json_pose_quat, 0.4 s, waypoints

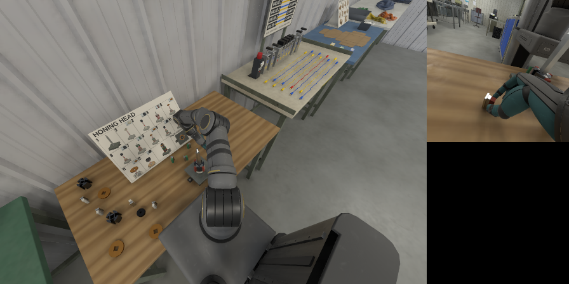R 388 -250 38, -19 -43 -88, -92 39 0, 8, tips 13 24 104, 13 51 105, 5 37 62. Base. Camera -8 105 762, 42 -43 -80, -72 -70 0
{"arm": {"position": [0.388, -0.250, 0.038], "rotation": [0.203, 0.535, -0.809, 0.133], "gripper": 0.008, "thumb": [0.013, 0.024, 0.104], "index": [0.013, 0.051, 0.105], "middle": [0.005, 0.037, 0.062]}, "base": [0.000, 0.000, 0.000]}

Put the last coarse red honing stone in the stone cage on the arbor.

{"arm": {"position": [0.388, -0.250, 0.035], "rotation": [0.203, 0.535, -0.809, 0.134], "gripper": 0.000, "thumb": [0.013, 0.029, 0.104], "index": [0.013, 0.046, 0.105]}}
